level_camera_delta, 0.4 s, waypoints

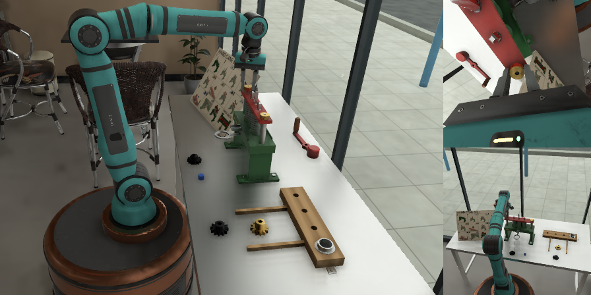R 127 547 1416, 0 100 -1, -99 0 12, 29. Base. Camera 810, 2 50 87, 100 -5 0

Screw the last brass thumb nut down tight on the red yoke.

R499500500500611500489 B500500500
